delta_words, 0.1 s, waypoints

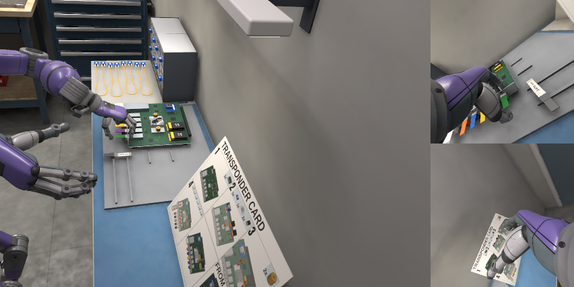R -196 401 453, 72 27 65, 57 30 -76, 96, tips 15 -12 123, 21 106 124, 4 106 125, -13 107 122. L -252 765 984, 15 99 4, -96 16 -24, 53, tips 15 -12 124, 24 -81 125, 7 -80 125, -10 -40 66. Base. Camera 815, 7 61 79, 99 -11 0

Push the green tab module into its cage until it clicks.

R right 0 tipaway 0 L down 1 tipaway 0 close 1t500500500i500500500m500498500r500500500 B500500500
